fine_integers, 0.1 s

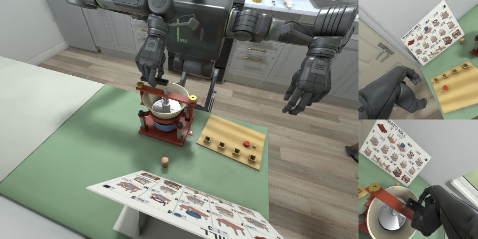R 467 -16 227, 1 -1 -100, 100 -1 1, 9, tips 18 30 107, 19 62 109, 6 45 63, -10 43 56, -22 42 51. L 418 403 231, 0 0 -100, -100 1 0, 45, tips 15 -17 125, 24 -77 126, 6 -77 125, -10 -40 66, -21 -39 60. Base. Camera 866 191 562, -62 -19 -76, -32 95 3
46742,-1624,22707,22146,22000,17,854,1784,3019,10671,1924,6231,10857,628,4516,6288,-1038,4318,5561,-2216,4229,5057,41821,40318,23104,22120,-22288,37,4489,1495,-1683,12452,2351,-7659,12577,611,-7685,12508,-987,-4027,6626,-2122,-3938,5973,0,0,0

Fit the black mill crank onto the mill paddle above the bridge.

46453,-1053,21697,22056,22137,7,0,1879,4384,9973,2038,4800,10059,630,4524,6290,-1013,4261,5589,-2160,4179,5089,41823,40269,23149,22129,-22300,39,4510,1486,-1742,12473,2396,-7727,12591,608,-7703,12513,-977,-4031,6686,-2055,-3943,5926,-1,-2,-1
